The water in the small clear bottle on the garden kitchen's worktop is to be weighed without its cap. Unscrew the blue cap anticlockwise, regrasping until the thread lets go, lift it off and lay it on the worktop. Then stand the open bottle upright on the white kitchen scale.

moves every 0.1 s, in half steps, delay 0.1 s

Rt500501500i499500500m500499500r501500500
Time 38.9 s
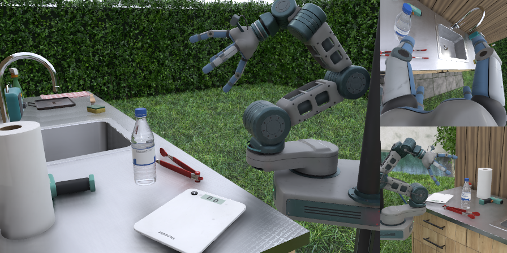C516 R516521504418554518517493598161t500407658i593500658m500593658r407500658e613535484

R498500498498500498500t500512500i488500500m500488500r512500500
R492502494496502496500
R485504487492506494500t500511499i489500499m500489499r511500499
R475504479489510489500t500510499i490500499m500490499r510500499
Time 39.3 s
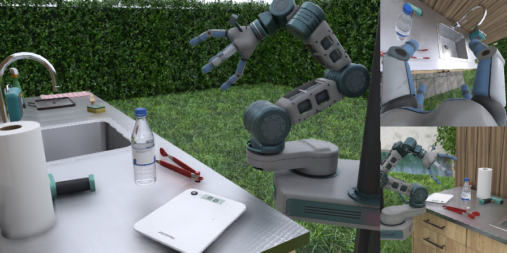C516 R514522503420557518519496598144t500419658i582500658m500582658r418500658e612532483

R465504470483514485500t500511500i489500500m500489500r511500500
R458506464479518481500t500513500i488500500m500488500r512500500
R456508462477518479500t500513500i488500500m500488500r512500500
R456508462477518479500t500512500i488500500m500488500r512500500
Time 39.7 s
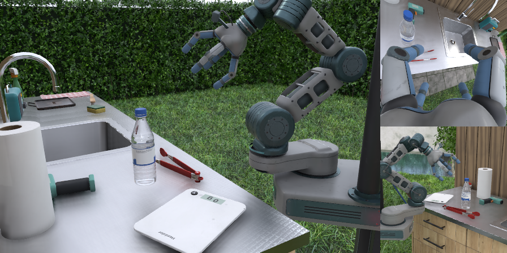C516 R508523496429568518529505596120t500432657i570500658m500570658r430500658e607522478

R454508462475518479500t500510500i488500500m500488500r512500500
R454508462475520479500t500505500i495500500m500495500r505500500
R454508462477520479500t500504500i495500500m500495500r505500500
R456508462477518481500t500503500i496500500m500496500r504500500
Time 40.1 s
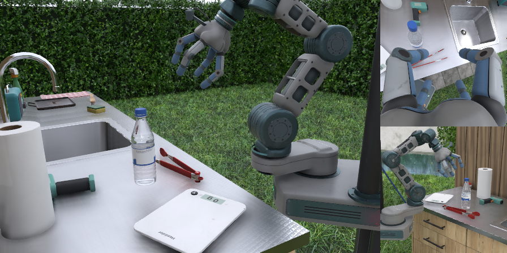C516 R497526487446583513546516587098t500443657i559500658m500559658r441500658e589505472

R456508462475518481500t500510499i485500499m500485499r515500499
R454508464475518479500t500504500i494500500m500494500r506500500
R454508464475518479500t500498500i501500500m500501500r499500500
R454508460477518479500
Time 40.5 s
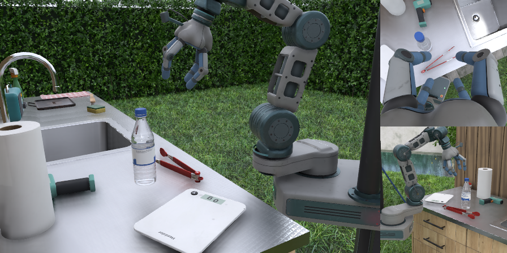C516 R489528480459591505559522578082t500449657i550500657m500550657r450500657e576499469

R448508455479520477500
R441510449483520475500e418498454
R437514445489518473500
R437514449495516472500
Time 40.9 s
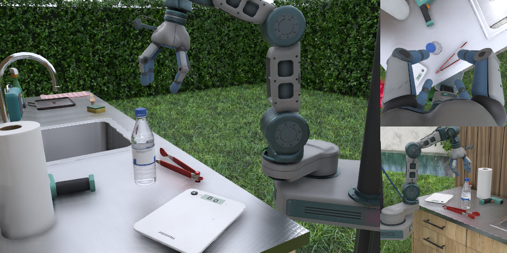C516 R478530469477597497573520565092t500445657i555500658m500555658r445500658e557496458

R437514445501514474500
R441514447503512476500
R452512460501510482500
R469508474501506488500
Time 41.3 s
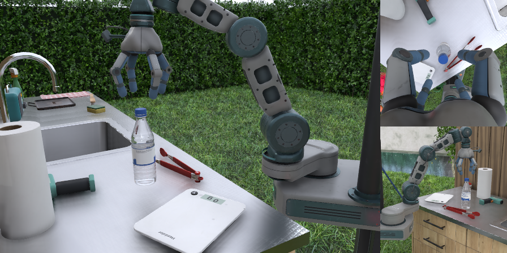C516 R466534459496600500582503557092t500445657i555500658m500555658r444500658e535502459

R485504483500504494500
R494500492
hold
hold
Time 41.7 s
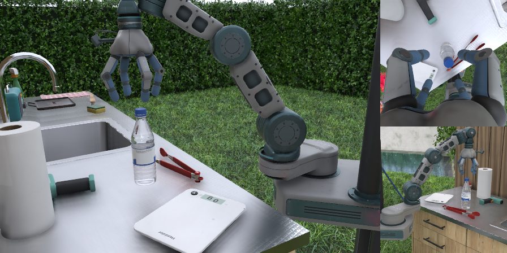C516 R463535456500600500584500555092t500445657i555500658m500555658r444500658e525506459

hold
R500504504500506500500t500511500i489500500m500489500r511500500
R504510506500512500500t500512500i488500500m500488500r512500500
R506512506500514500500t500512500i488500500m500488500r512500500
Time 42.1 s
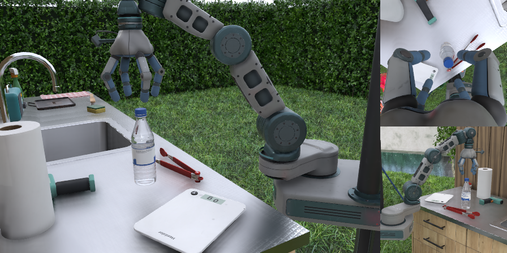C516 R463536457500600500586500551077t500453657i549500658m500549658r451500658e526506459

R506510506500516500500t500512500i488500500m500488500r512500500
R504510508500516500500t500512500i488500500m500488500r512500500
R504510508500516500500t500512500i488500500m500488500r512500500
R504510508500516500500t500512500i487500500m500487500r513500500
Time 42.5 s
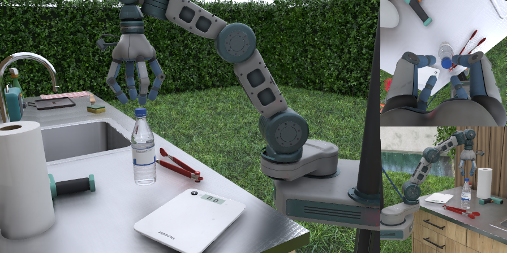C516 R464538458500600500591500541049t500467657i535500658m500535658r465500658e528505458

R504510506500516500500t500512500i487500500m500487500r513500500
R504512506500514500500t500511500i487500500m500487500r513500500
R504512506500514500500t500503499i495500498m500495498r505500498
R504510504500516500500t500503500i495500500m500495500r505500500
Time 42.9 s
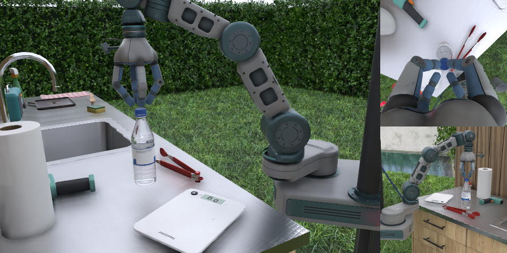C516 R465540460500600500595500531023t500479657i521500658m500521658r478500658e531504458

R502510502500516500500t500503499i495500498m500495498r505500498
R500512500t500507497i490500496m500490496r510500496
R500514500t500501499i498500499m500498499r502500499
R498516500t500502499i496500498m500496498r504500498
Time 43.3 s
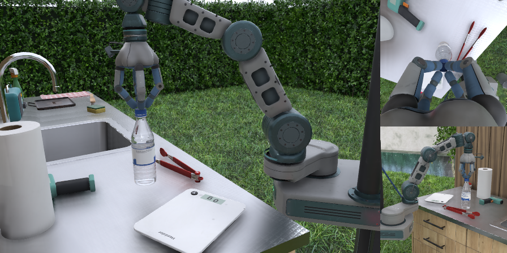C516 R465543460500600500597500524012t500484655i515500655m500515655r485500655e532504458

R498520500t500497502i503500502m500503502r497500502
R498528500t500501500i497500499m500497499r503500499
R496534500500500498500i498500499m500498499
R494540500i497500499m500497499r505500498
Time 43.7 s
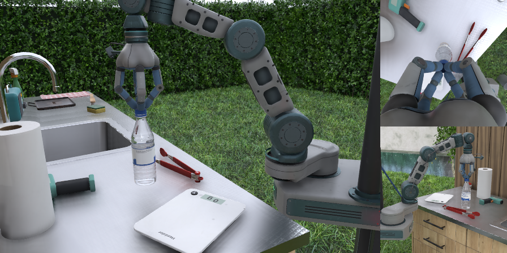C516 R465543460498600500597502524011t500484654i514500654m500514654r485500655e533503457

R494544500t500502500i496500499m500496499r505500498
R494544500500494494500t500502500i496500499m500496499r506500497
R494544500500488494500t500503500i495500498m500495499r508500496
R494544500500478492500i495500498m500495498r509500496
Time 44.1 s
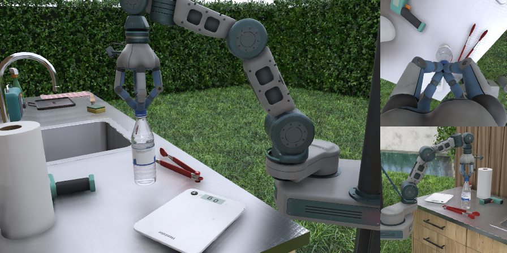C516 R465543460497600500596503528007t500485653i511500653m500511653r485500655e534503457

R496544500500470492500t500503500i494500498m500495498r510500496
R496542502502464492500
R496542502502460494500
R494502502498514500500
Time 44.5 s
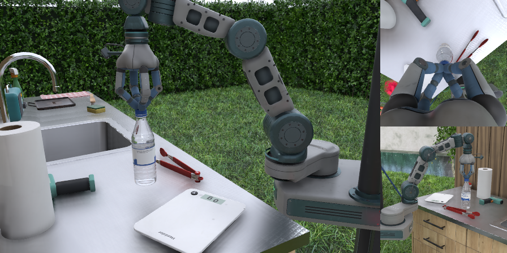C516 R465543459498600500588502547002t500489652i510500652m500510652r486500654e533503457

R494502504498530500500
Rm500495498r508500496
hold
hold
